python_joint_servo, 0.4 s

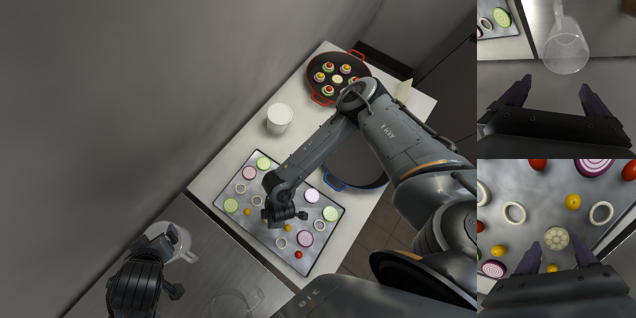R joints 63 38 -125 117 -49 -41 102, 212 -187 1054, 0 -1 -100, -85 53 0, 61. L joints -19 -9 -7 144 -48 -105 46, 336 144 1291, 42 0 -91, 0 100 0, 94. Torso joints 786. Base. Head -35 69. Camera 206 -32 1894, 30 -21 -93, -57 -82 0
right.servo_j([1.093, 0.670, -2.184, 2.042, -0.851, -0.719, 1.779])
right.gripper.move(0.061)
left.servo_j([-0.332, -0.155, -0.127, 2.509, -0.841, -1.840, 0.809])
left.gripper.move(0.094)
torso.move(0.786)
base.move(0.000, 0.000, 0.000)
head.move(-0.612, 1.196)

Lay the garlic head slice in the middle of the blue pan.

right.servo_j([1.051, 0.658, -2.191, 1.972, -0.772, -0.717, 1.702])
head.move(-0.610, 1.196)
